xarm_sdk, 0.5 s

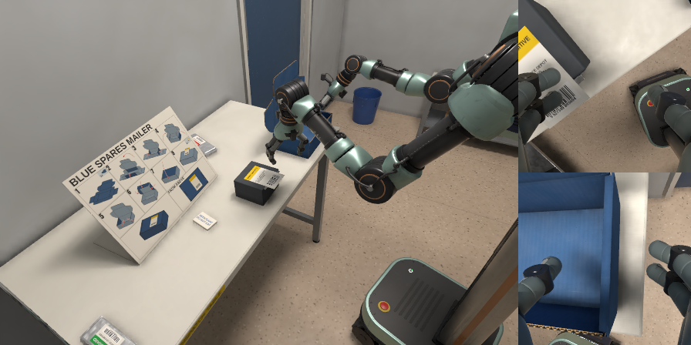R 715 -104 86, 45 33 -83, 35 -92 -18, 78, tips 0 -48 146, 12 47 147, -12 47 147. L 553 278 135, 16 -8 -98, -42 -91 0, 78, tips 0 48 145, 12 -47 147, -12 -47 146. Base. Camera 2 881 750, 58 -50 -64, -69 -72 -6
right.set_servo_cartesian([714.5, -103.7, 86.2, -168.1, -31.8, 14.4])
right.set_gripper_position(529)
right.move_thumb(0.0, -48.4, 145.7)
right.move_index(11.5, 47.1, 146.8)
right.move_middle(-11.5, 47.2, 146.8)
left.set_servo_cartesian([552.7, 278.4, 134.9, 179.8, -10.0, -24.8])
left.set_gripper_position(529)
left.move_thumb(0.0, 48.5, 145.5)
left.move_index(11.5, -47.0, 146.6)
left.move_middle(-11.5, -47.1, 146.5)
base.move(0.0, 0.0, 0.0)

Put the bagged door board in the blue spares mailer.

right.set_servo_cartesian([657.9, -142.8, 135.0, -168.5, -30.6, 11.4])
right.set_gripper_position(533)
right.move_thumb(0.0, -48.7, 145.7)
right.move_index(11.5, 46.9, 146.4)
right.move_middle(-11.5, 47.6, 146.8)
left.set_servo_cartesian([552.4, 278.8, 134.9, 179.8, -10.0, -24.8])
left.set_gripper_position(533)
left.move_thumb(0.0, 48.8, 145.5)
left.move_index(11.5, -47.3, 146.6)
left.move_middle(-11.5, -47.3, 146.3)
base.move(0.3, -0.1, 0.0)
